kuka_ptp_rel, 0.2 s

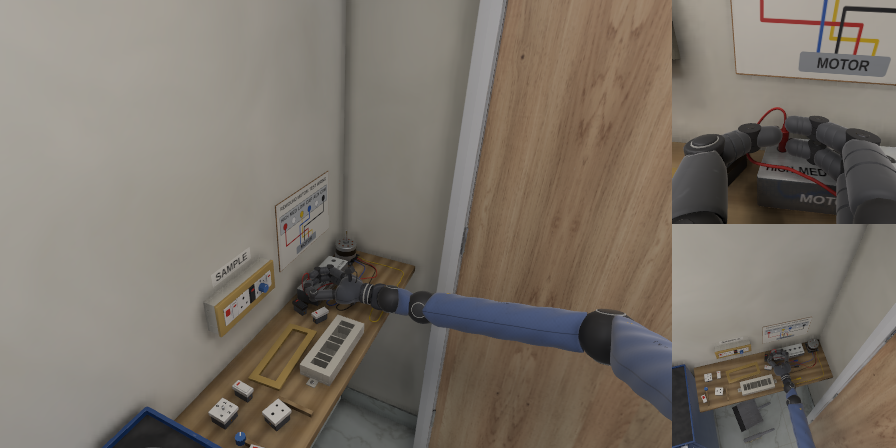R joints 58 38 -76 81 6 5 156, 1069 -60 920, 72 69 -4, 69 -72 0, 3, tips 0 -14 159, 15 10 160, -15 13 160. Torso joints 670. Base. Camera 83 264 1663, 82 -34 -47, -38 -92 1

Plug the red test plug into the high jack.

PTP_REL {A1 -0.01, A2 0.03, A3 0.01, A4 0.08, A5 0.01, A6 -0.04, A7 -0.02}
GRIP(23.9)
SET_thumb({thumb_x 0.0, thumb_y -6.5, thumb_z 0.0})
SET_index({index_x 0.0, index_y 6.3, index_z 0.7})
SET_middle({middle_x 0.0, middle_y 5.6, middle_z 0.7})
